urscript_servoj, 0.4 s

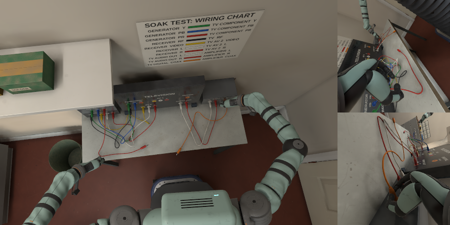R joints 65 66 -72 73 145 -53 -92, 588 -297 32, 39 2 -92, -7 100 0, 1, tips 16 30 90, 16 48 91, 6 37 53. L joints 73 126 -101 130 158 -24 -110, 338 400 123, 38 12 -92, -30 95 0, 8, tips 15 -25 91, 15 -54 92, 5 -37 62. Torso joints 200. Base. Camera 226 63 1218, 28 -3 -96, -11 -99 0
servoj([1.1383, 1.1593, -1.2530, 1.2695, 2.5336, -0.9248, -1.6110]) # right
rq_move(253) # right
set_thumb([0.016, 0.030, 0.090]) # right
set_index([0.016, 0.048, 0.091]) # right
set_middle([0.006, 0.037, 0.053]) # right
servoj([1.2702, 2.2025, -1.7612, 2.2738, 2.7557, -0.4200, -1.9203]) # left
rq_move(229) # left
set_thumb([0.015, -0.025, 0.091]) # left
set_index([0.015, -0.054, 0.092]) # left
set_middle([0.005, -0.037, 0.062]) # left
set_torso([0.200])
set_base([0.000, 0.000, 0.0000])

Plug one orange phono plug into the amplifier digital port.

servoj([1.1339, 1.1169, -1.2135, 1.1948, 2.5324, -0.9734, -1.6329]) # right
rq_move(255) # right
set_thumb([0.018, 0.049, 0.077]) # right
set_index([0.020, 0.028, 0.075]) # right
set_middle([0.006, 0.037, 0.052]) # right
servoj([1.2667, 2.1946, -1.7573, 2.2694, 2.7522, -0.4182, -1.9145]) # left
set_thumb([0.015, -0.024, 0.091]) # left
